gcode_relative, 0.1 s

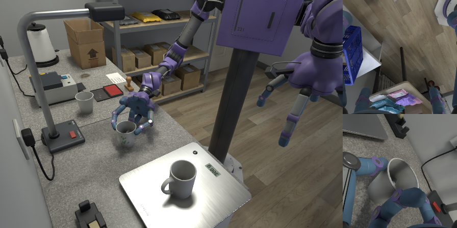R 740 -385 75, 97 3 -26, 3 -100 0, 64, tips 0 -41 179, 139 0 161, 0 43 180, 26 0 113. L 760 145 311, -10 14 -99, -42 -90 -8, 195, tips 0 110 179, 110 0 179, 0 -110 179, -110 0 179. Camera 1323 -65 642, -78 -20 -60, -30 95 8

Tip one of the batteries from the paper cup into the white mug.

T1 G91 G1 X-0.2 Y1.1 Z5.5 A0.0 B0.0 C0.2 S48.5
